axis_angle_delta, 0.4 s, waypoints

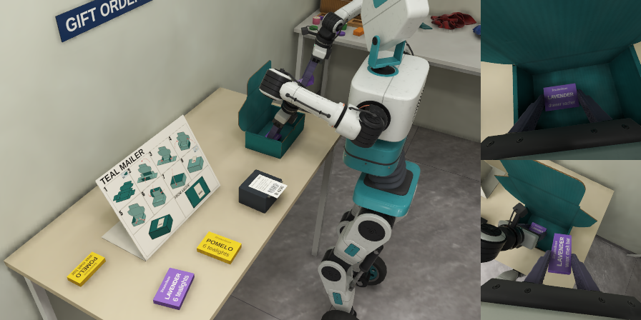R 387 -161 242, 30 8 -95, 26 -97 0, 51. L 454 -8 31, 37 -1 -93, -4 -100 0, 82. Base. Camera -133 1454 1135, 35 -70 -62, -89 -45 0

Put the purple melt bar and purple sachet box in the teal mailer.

right position: 0.0 0.0 0.0; gripper: 4.1
left position: 0.0 0.0 -0.8; gripper: 9.4
base: 0.0 0.0 0.0
